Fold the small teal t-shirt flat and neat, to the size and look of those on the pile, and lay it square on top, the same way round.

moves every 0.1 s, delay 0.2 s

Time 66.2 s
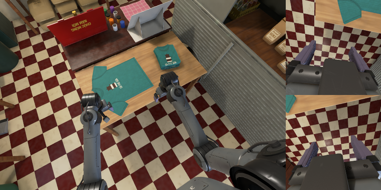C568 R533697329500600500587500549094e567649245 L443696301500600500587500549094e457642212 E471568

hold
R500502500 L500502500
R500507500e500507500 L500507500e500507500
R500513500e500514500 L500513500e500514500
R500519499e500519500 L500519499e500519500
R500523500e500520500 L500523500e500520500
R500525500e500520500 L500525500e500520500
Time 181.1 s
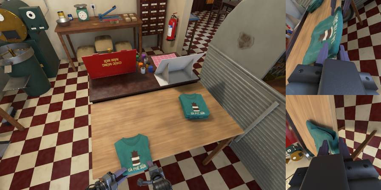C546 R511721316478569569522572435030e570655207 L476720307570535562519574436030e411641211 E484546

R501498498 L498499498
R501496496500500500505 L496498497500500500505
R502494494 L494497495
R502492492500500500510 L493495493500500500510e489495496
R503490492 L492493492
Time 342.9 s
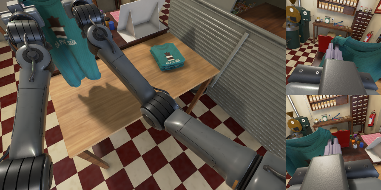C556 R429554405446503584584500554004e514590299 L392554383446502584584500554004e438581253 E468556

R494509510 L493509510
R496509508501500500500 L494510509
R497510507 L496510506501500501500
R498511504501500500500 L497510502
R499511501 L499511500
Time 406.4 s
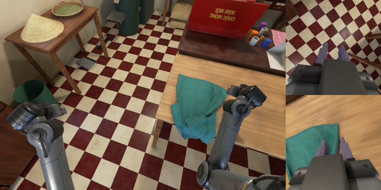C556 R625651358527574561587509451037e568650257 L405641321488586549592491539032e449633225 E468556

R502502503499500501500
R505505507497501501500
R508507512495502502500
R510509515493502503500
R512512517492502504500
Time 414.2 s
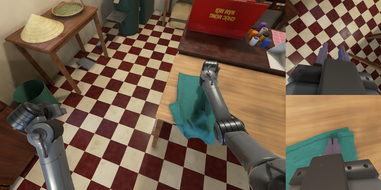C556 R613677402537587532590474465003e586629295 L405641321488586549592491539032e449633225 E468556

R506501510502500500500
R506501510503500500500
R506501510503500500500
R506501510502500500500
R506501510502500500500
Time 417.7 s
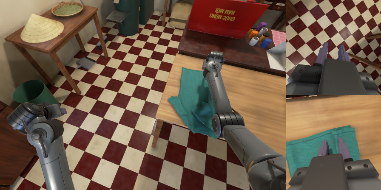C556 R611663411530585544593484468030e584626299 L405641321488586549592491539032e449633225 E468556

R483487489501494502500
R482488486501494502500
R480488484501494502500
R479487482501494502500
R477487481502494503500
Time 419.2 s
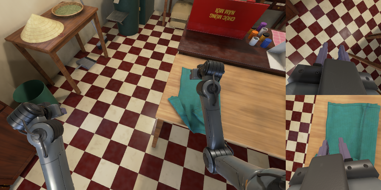C556 R570642375502583556600497501030e575646270 L405641321488587549592491539032e449633225 E468556

R477493477501496502500e504504486
R481496480501497501500e507503488
R486497485500497501500
R489498489500498501500
R494499495
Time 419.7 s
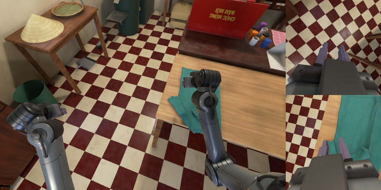C556 R559639363495582557600500509030e577649262 L405641321488587549592491539032e449633225 E468556

R499500499
hold
hold
hold
B500500496
B500500489
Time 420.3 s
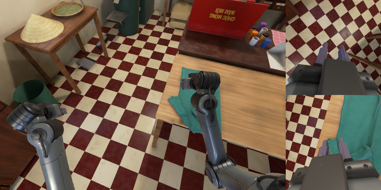C556 R557639361494582557600500509030e577649261 L405641321488586549592491539032e449633225 E468556

B500500481
B500500474
B500499467
B500499459
B500500453
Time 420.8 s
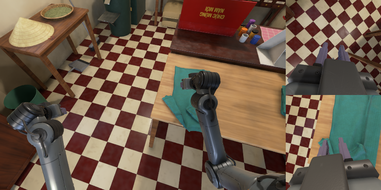C556 R557639361494582557600500509030e577649261 L405641321488587549592491539032e449633225 E468556

B500500447
B500499441
B500499436
B500499432
B500500428
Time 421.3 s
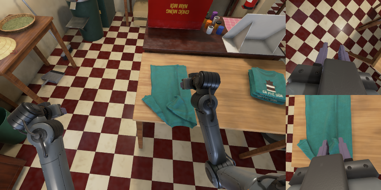C556 R557639361494582557600500510030e577649261 L405641321488587549592491539032e449633225 E468556

B499500425
B499499423
B500499421
B500499419
B500499419
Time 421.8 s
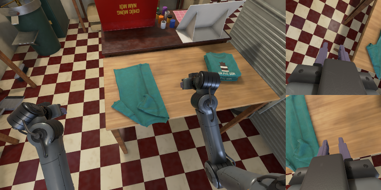C556 R557639361494582557600500510030e577649261 L405641321488587549592491539032e449633225 E468556

B500499419
B500499421
B500500422
B500500425
B500499428
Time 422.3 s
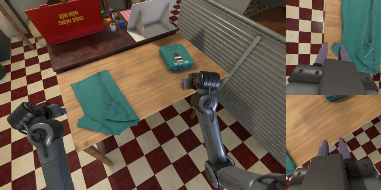C556 R557639361494582557600500510030e577649261 L405641321488587549592491539032e449633225 E468556

B500499432
B500499437
B500499442
B500500448
B500500454
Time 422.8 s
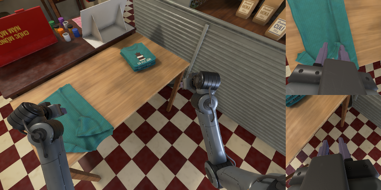C556 R557639361494582557600500510030e577649261 L405641321488587549592491539032e449633225 E468556

B500500460
B500499467
B500499474
B500500482
B500500490
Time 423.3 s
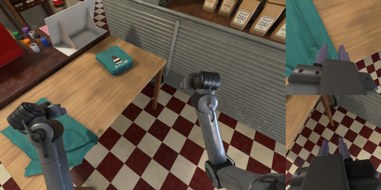C556 R557639361494582557600500510030e577649261 L405641321488587549592491539032e449633225 E468556

hold
hold
R500500500
hold
hold
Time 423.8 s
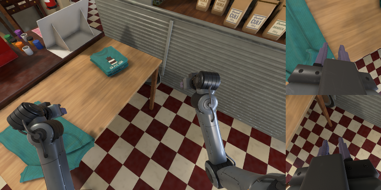C556 R557639361494582557600500509030e577649261 L405641321488586549592491539032e449633225 E468556

E504501
E523501
E554503
E586504
E609506
E614506
E601505
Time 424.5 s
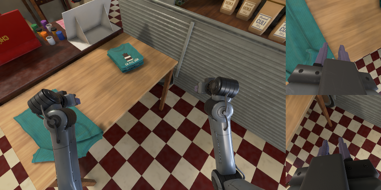C556 R588639344509582557599500484030e582649242 L430641343500586550599491515032e449633238 E482557

E572503
hold
hold
hold
hold
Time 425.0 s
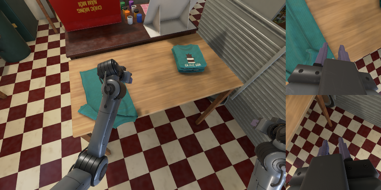C558 R627638297532582548583500444030e579648207 L484641363522586545595491472032e457632260 E507558

hold
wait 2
L496500498500498500500
L491500496500497500500
L485500494500495500500
L480500493500493500500
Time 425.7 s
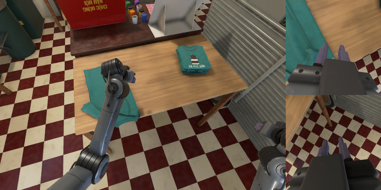C558 R628638296533582547582500443030e579648206 L484641362521586546596491473032e455633260 E508558

L475501491500491500500
L471501489500489500500
L468501487500487500500
L465502486500486500500
L465503487499485500500
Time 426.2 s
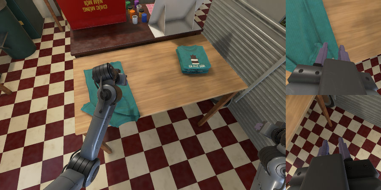C558 R627638296532582547582500443030e578648206 L471641357513586549599491489032e442638257 E508558

L466504487499485500503
L467503487500486500500
L468504486500486500500
L469504487500486501500
L470504488499485500500
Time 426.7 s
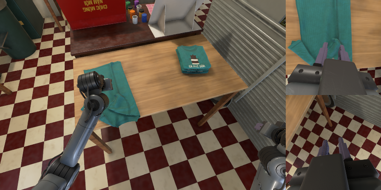C558 R627638296532582547582500443030e578648206 L452642350499586550598491517034e423639253 E508558

L471504488499485500500
L472504488500486500500
L474505488500486500500
L476506488499486499500
L477506489498488498500e481493496
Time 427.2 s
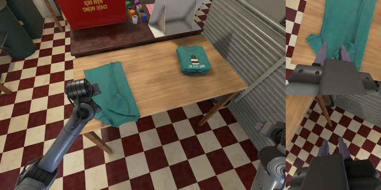C558 R627638296532582547582500443030e579648206 L435645343485587548589491544035e406636249 E508558

L478507489498489497500
L479509489498489497500
L480511489497489496500
L481512490497489496500
L482512491498489497500
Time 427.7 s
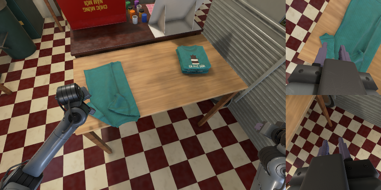C558 R627638296532582547582500443030e578648206 L423649336479589541576489564035e398634245 E508558

L484512491498490497500
L487511492498491497500
L490510494498492498500
L492508495499494499500
L494505497499496499500
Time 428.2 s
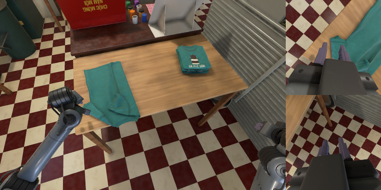C558 R627638296532582547582500443030e579648206 L414656331478592533562487577035e396635242 E508558

L496504498499497499500
L498502499
hold
hold
L502503502499499500500
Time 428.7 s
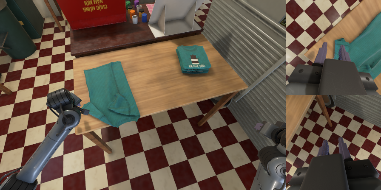C558 R627638296532582547582500443030e579648206 L412658330478593530557487581035e396635241 E508558

L504506504498498499500
L506510506496497499500
L507514507495496499500
L507515507494496499500
L506515506494496499497
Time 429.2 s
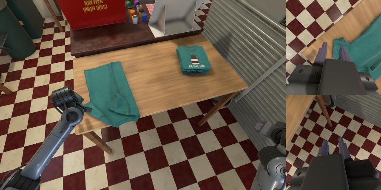C558 R627638296533582547582500443030e579648206 L414662332477594524553491584035e400636244 E508558

L504515505495495499500
L503515503495495498500
L502514501496497499500
L501514500497498500500
L500514499
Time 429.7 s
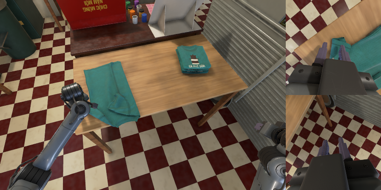C558 R627638296533582547582500443030e579648206 L416671335478597512546499589035e406636249 E508558

L500513500
L500510500
L500507500500500500496
L501503501
L501501501500500500495
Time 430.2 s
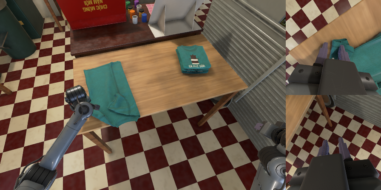C558 R627638296533582547582500443030e579648206 L416677335478597511545500589028e410638248 E508558

L501501502
L501501502500500500496
L502501502
L501501502500500500494
L501501502
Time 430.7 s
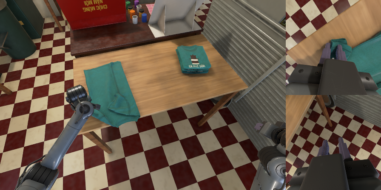C558 R627638296532582547582500443030e579648206 L417677336478597511545500589019e411638249 E508558

L501501502500500500494
L502501503500500500494
L502501503
hold
L501501501
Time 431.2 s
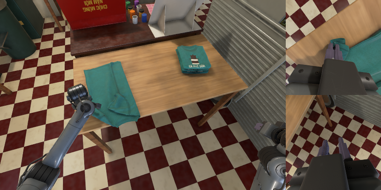C558 R627638296532582547582500443030e579648206 L418677337478597511545500590005e412638251 E508558

hold
hold
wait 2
L500499499501502501500
L499496497501503501500
L498493495502504501495
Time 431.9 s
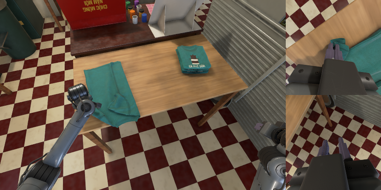C558 R627638296532582547582500443030e579648206 L418677337478597512546500589005e412638250 E508558

L498491494503505502500
L499489493504507503500
L500486493505508503500
L500486493504507502500
L501485494504507502500e485496493
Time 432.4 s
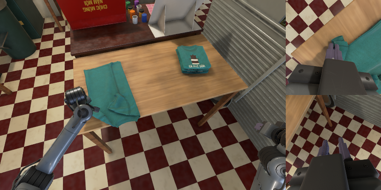C558 R627638296532582547582500443030e578648206 L417671334476595521555496583003e405638245 E508558

L503485494505509503500
L503484495505511504500
L506484495505512505500
L509483497506513506500
L511482498506514506500
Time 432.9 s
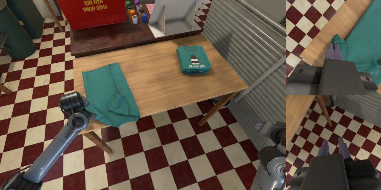C558 R627638296532582547582500443030e578648206 L419662331475591534570493571003e398636240 E508558

L514482499505514506500
L515483500505512505500
L514484501505511504500
L511488500504509503500
L508492500502506502500
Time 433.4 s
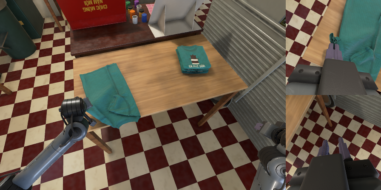C558 R627638296532582547582500443030e579648206 L426653330475584549586495551003e392634239 E508558

L504496500
hold
hold
hold
hold
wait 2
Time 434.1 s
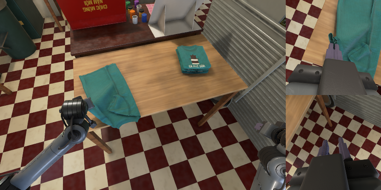C558 R627638296533582547582500443030e579648206 L428651330476582552588496547003e391633239 E508558

L498503502499498500500
L495507503498495499500
L492512505496491496500
L489516507495488495500
L488518507494486495500
L489518507493485494500
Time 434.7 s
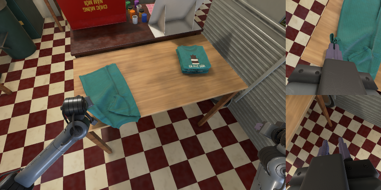C558 R627638296533582547582500443030e579648206 L425656332474586544581495558003e395635241 E508558

L490518507493484494500
L493517507493485495500
L494516507494488496500
L495515507496492496500
L496515506496493497500
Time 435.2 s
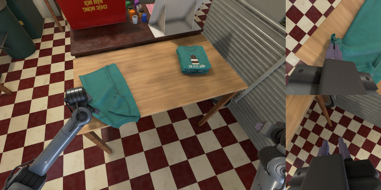C558 R627638296533582547582500443030e579648206 L420666336474593525562496579003e403636247 E508558

L497515506496493498500
L497513506497494498500
L498511505497495497500
L499508503497496498500
L499505501498497499510
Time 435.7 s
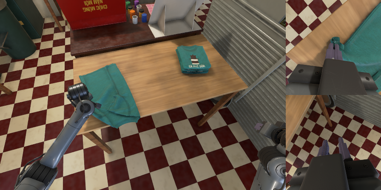C558 R627638296533582547582500443030e579648206 L418673340477596515552499586003e411637251 E508558

hold
L500500500500499500521
hold
L500499501500500500516
hold
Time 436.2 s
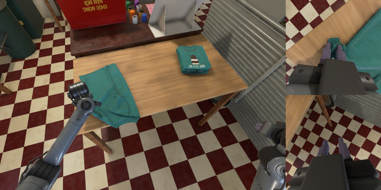C558 R627638296532582547582500443030e579648206 L418675340477597513549500587024e412637252 E508558

L500498500
hold
L500498500
L500496498
L500492496501500500500
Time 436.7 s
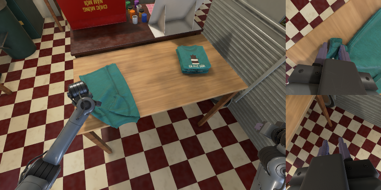C558 R627638296532582547582500443030e579648206 L418674340477597513549500587034e412637253 E508558

L499489495501500501500
L499486494501500501500
L499485494
L500486494501500500500
L500488495501500501500e487494501
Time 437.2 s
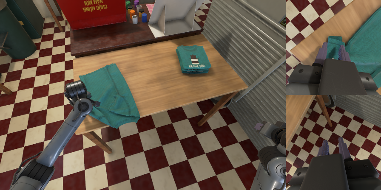C558 R627638296532582547582500443030e578648206 L418667337476596514549499587034e406635252 E508558

L500491496501500501500e489494501
L499494498
hold
hold
hold
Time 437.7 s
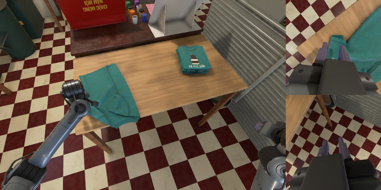C558 R627638296532582547582500443030e579648206 L418663335475596516549498587034e402633252 E508558

L498502501499500500500
L495504503498500501497
L491506504497500502500
L489509504495499503500
L490511503495499503500
L493511501495499503497
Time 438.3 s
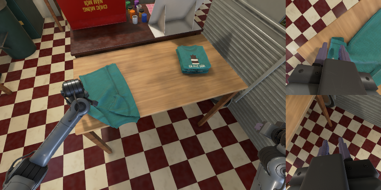C558 R627638296533582547582500443030e579648206 L415665337473596512549503587034e403632253 E508558

L496512500496499502500
L498512500497500501500
L499513500
L500514500
L500512500
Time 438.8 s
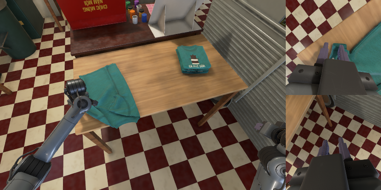C558 R627638296533582547582500443030e579648206 L412672337470595504548512587029e406633255 E508558

L500507500500500500495
L500503501
L501501502500500500490
L502501503
L502501502500500500495
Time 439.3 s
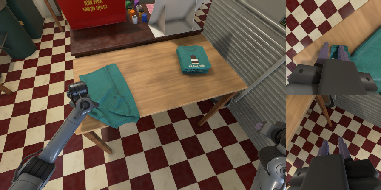C558 R627638296532582547582500443030e579648206 L412676338470595504548512587023e408634254 E508558

L502500502
L501500503500500500493
L502500504500500500493
L502499503500500500495
L501499502
